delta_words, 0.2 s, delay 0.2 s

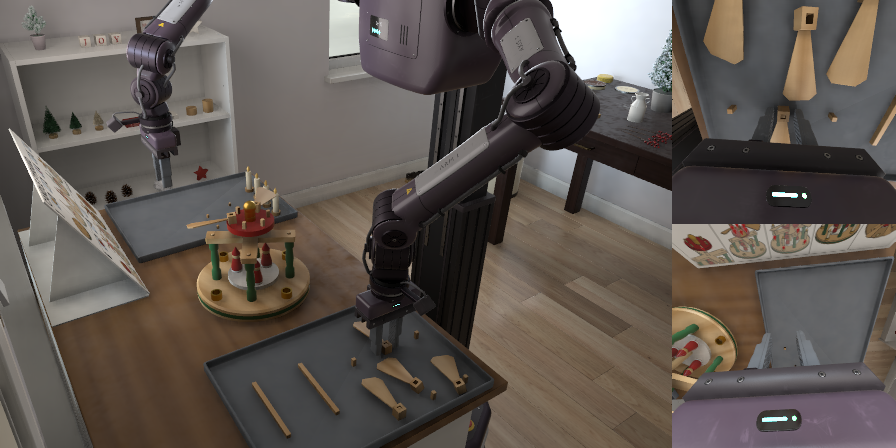R -384 577 1198, 0 100 0, -55 0 83, 34. L 105 724 816, 1 100 0, -85 0 -53, 29. Base. Camera 747, 1 50 87, 100 -2 0

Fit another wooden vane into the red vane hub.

R right 0 L right 1 down 4 away 1 B500500500
